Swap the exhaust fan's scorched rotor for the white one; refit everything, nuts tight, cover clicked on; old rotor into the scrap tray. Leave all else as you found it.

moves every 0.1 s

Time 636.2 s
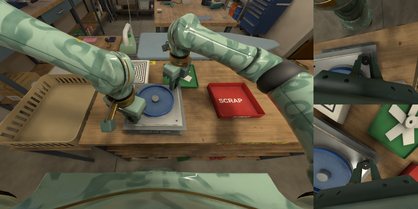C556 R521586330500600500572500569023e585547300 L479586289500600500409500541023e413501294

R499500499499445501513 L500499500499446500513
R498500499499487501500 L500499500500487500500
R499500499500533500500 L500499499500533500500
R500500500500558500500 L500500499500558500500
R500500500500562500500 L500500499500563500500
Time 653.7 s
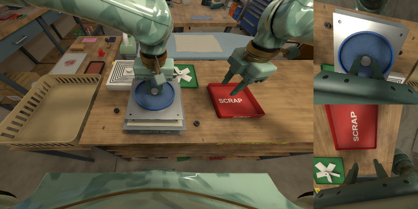C556 R569571313500600500521500402045e626523270 L499573310500600500400500506029e431496297

R499498500500553500500 L473491543
R499498500500553500500 L471498545
R500499500500553500500 L472500545
R501500499500553499500 L472500545
R500501499500553499500 L472501545
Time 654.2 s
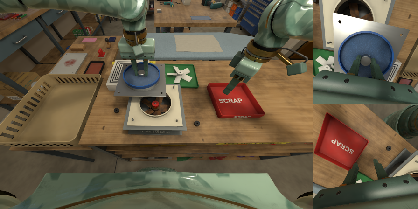C556 R569570313500600500432500426045e626518268 L486570332500600499400500506029e423502298

R500501499500552500500 L471502545
R500501499500552500500 L472501545
R500501499500553500500 L472501545
R500501499500553500500 L473502545
R500501500501550500500 L473507544
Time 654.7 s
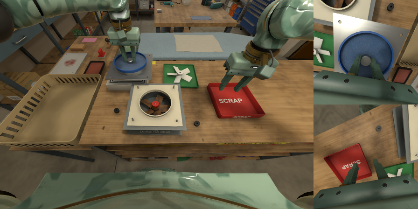C556 R569571313500600500402500522045e625513268 L470571359500600499400500506029e426512302

R500501500500532500500 L478518537
R500500499500512500500 L484530527
L491536515
L497535506
L500526501
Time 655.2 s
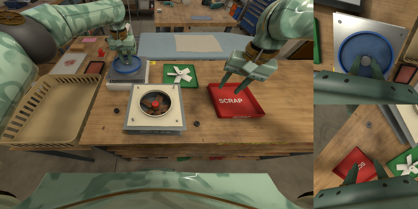C556 R569572313500600500412500548045e625512267 L462586371500600500400500506029e433525305

L501517499
L501507499
hold
hold
L501500499500500500517
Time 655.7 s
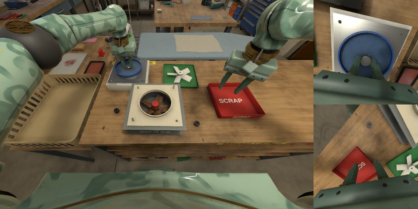C556 R569572313500600500412500548045e625512268 L463591371500600500400500506029e433528306

hold
hold
hold
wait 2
L500495499
L500486499
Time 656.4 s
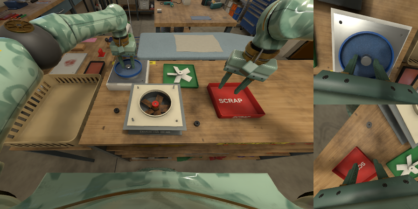C556 R569572313500600500412500548045e625512267 L463590371500600500400500506046e433527306

L503478492500500500480
L507475478e478474494
L511477465500499500500e471468490
R500499499 L514483456
L516489452
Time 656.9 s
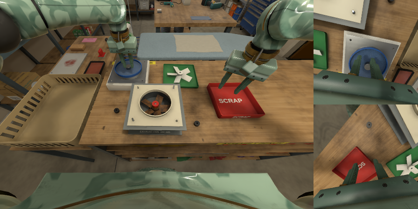C556 R569572313500600500412500548045e625512268 L468580356500600501400500505026e422515302

L517492450499499500500
L517492450
L517493450
L516494450499499499500
L516494450
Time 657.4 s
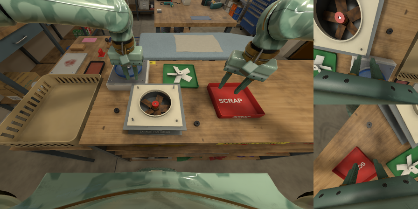C556 R569572313500600500412500548045e625512268 L476576331500600501400500504026e414506297

L516495451
L517496452499499500500
L515500458
L511504469
L506506482
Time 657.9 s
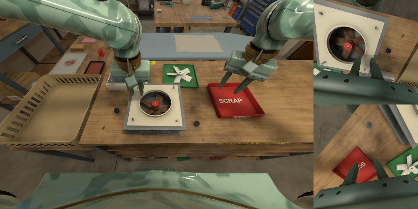C556 R569572313500600500412500548045e625512268 L482576312500600500400500503026e415499294

L502504492
hold
hold
hold
L500508500
L501517500
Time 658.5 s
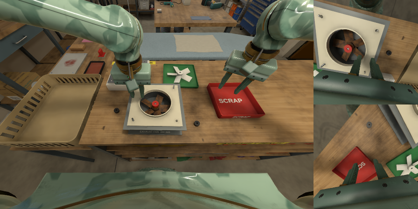C556 R569572313500600500412500548045e625512268 L483577310500600500400500503026e416500295

L501520499
L500518499
L499515499
L500513499
L500508500
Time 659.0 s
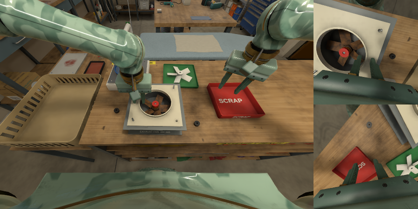C556 R569572313500600500412500548045e625512268 L483587309500600500400500503026e417505298

L500503500
hold
L500499499501500500474
hold
hold
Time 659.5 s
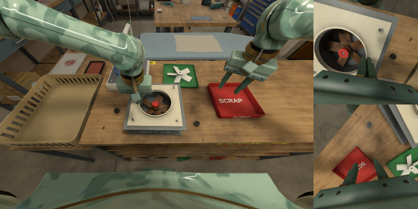C556 R569572313500600500412500548045e625512268 L483588309500600500400500503003e417505298

hold
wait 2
L500493500
L500485500
L500474500
R498500499 L497468499
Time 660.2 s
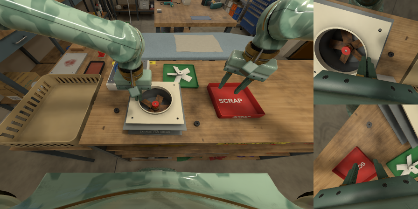C556 R569572313500600500412500548045e625512268 L483581310500600501400500503003e417502296

R489500499 L479471499
R477501498 L460479499
R461503497500501500500 L447488499
R449504497 L443494498
R444505497500501500500 L442498498
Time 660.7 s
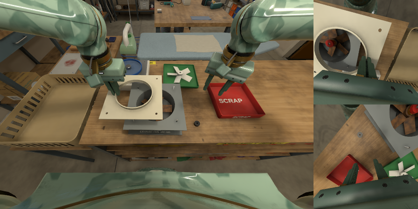C556 R552573312500600500413500549045e617508277 L461573309501600501400501503003e398500285

R443505496 L442499498
R442504496 L442499498
R442504496500501501500 L443499498
R442505496 L443500499
R443505497501501501500 L445502499
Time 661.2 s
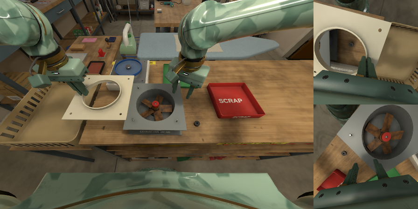C556 R522576311501600499413501550045e592503293 L432573309501600501400501503003e376509266

R444506497 L456505498
R446508497 L470508498
R458511497 L485506500
R472512498
R487508499
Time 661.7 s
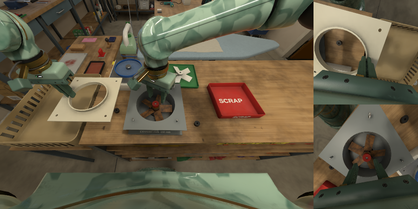C556 R501581309501600500413501550045e570505300 L421575309500600500400500503003e370515257

L501499499
hold
R500499500500501500500
hold
R500500500500500500500
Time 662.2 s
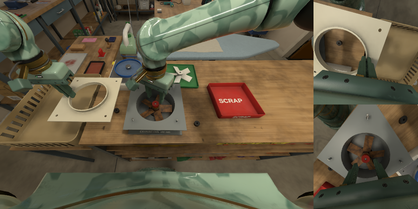C556 R500582310500600500414500551045e568505300 L421575309500600501400500503003e370515257

R501501499
R501508499
R500516499
R500520499
R500518500
